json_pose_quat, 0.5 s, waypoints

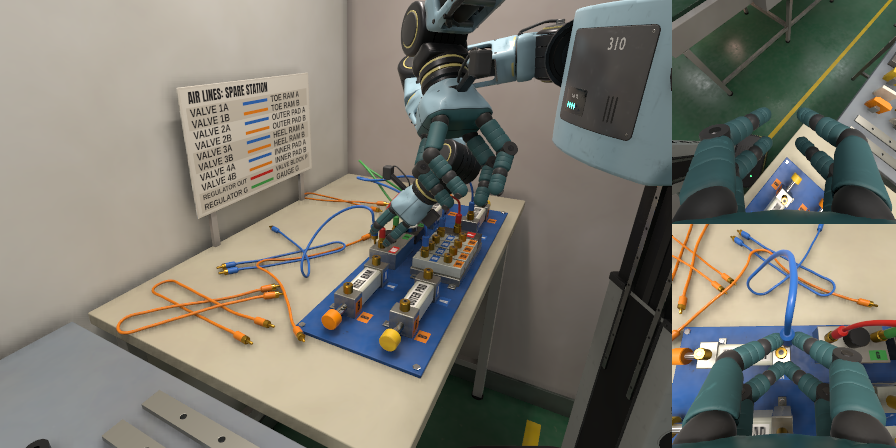R 420 -131 125, 53 -31 -79, -50 -87 1, 6, tips 18 -8 130, 19 15 131, -19 5 130, -19 -4 130. L 356 202 337, -12 63 -77, 98 19 0, 26, tips 19 21 131, 19 -21 131, -19 -21 131, -19 21 131. Base. Camera 501 652 495, 2 -92 -40, -100 -1 -2
{"right": {"position": [0.420, -0.131, 0.125], "rotation": [0.088, 0.913, -0.244, 0.316], "gripper": 0.006, "thumb": [0.018, -0.008, 0.130], "index": [0.019, 0.015, 0.131], "middle": [-0.019, 0.005, 0.130], "ring": [-0.019, -0.004, 0.130]}, "left": {"position": [0.356, 0.202, 0.337], "rotation": [0.263, -0.598, -0.725, -0.217], "gripper": 0.026, "thumb": [0.019, 0.021, 0.131], "index": [0.019, -0.021, 0.131], "middle": [-0.019, -0.021, 0.131], "ring": [-0.019, 0.021, 0.131]}, "base": [0.000, 0.000, 0.000]}

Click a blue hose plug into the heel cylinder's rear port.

{"right": {"position": [0.420, -0.130, 0.122], "rotation": [0.086, 0.913, -0.243, 0.315], "gripper": 0.000, "thumb": [0.018, 0.005, 0.124], "index": [0.021, -0.012, 0.117], "middle": [-0.019, -0.016, 0.117], "ring": [-0.019, 0.016, 0.118]}, "left": {"index": [0.019, -0.022, 0.131], "ring": [-0.019, 0.021, 0.132]}}
